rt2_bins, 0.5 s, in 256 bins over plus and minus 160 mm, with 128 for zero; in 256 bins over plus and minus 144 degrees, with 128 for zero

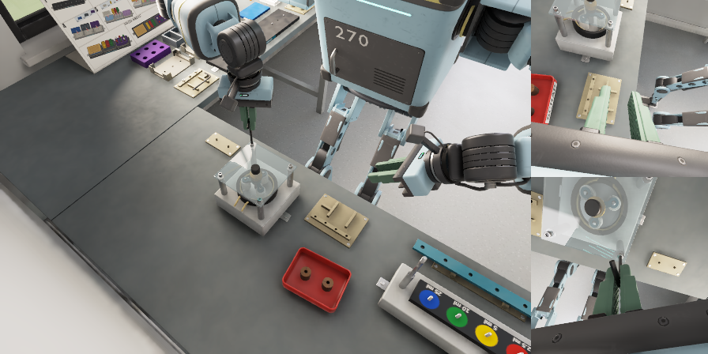R 436 -126 206, 0 0 -100, 50 -86 0, 5. L 397 183 211, -1 -71 -71, -100 1 0, 24. Base. Camera 872 272 781, -46 -38 -80, -60 80 -3

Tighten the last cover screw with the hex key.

0 129 128 128 128 128 115 255 128 128 128 128 128 128 200 128 128 128
